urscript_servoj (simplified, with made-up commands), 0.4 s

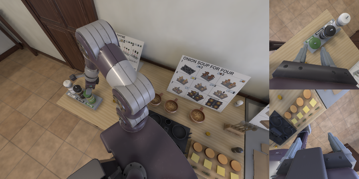R joints 38 -11 14 132 -1 44 -38, 238 -332 1174, 0 -1 -100, 0 -100 1, 94. L joints 95 -3 52 102 -54 27 -68, -53 519 1065, -38 16 -91, 37 93 1, 46. Torso joints 829. Base. Head 55 60. Camera -23 56 1688, 29 41 -87, 82 -57 0
right: servoj([0.6685, -0.1886, 0.2389, 2.3112, -0.0111, 0.7724, -0.6608])
right: rq_move(0)
left: servoj([1.6611, -0.0579, 0.9145, 1.7820, -0.9464, 0.4711, -1.1854])
left: rq_move(131)
set_torso([0.829])
set_base([0.000, 0.000, 0.0000])
set_head([0.9612, 1.0466])

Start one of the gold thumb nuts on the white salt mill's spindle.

right: servoj([0.6692, -0.2130, 0.2955, 2.2858, -0.0102, 0.7661, -0.6624])
left: servoj([1.3510, -0.1078, 0.8155, 2.0178, -0.8359, 0.5185, -0.9162])
set_torso([0.833])
set_base([0.000, 0.000, -0.0004])
set_head([0.9590, 1.0462])
